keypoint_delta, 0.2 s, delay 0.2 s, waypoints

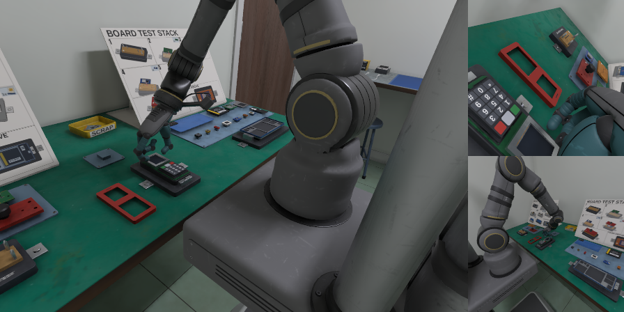R -151 306 514, 0 100 0, -60 0 -80, 21, tips 13 16 91, 14 63 92, 5 36 62. Base. Camera 341, 4 49 87, 100 -9 0

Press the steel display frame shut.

R497502501497500497503500504t500502500i500497500m500501499 B500500500
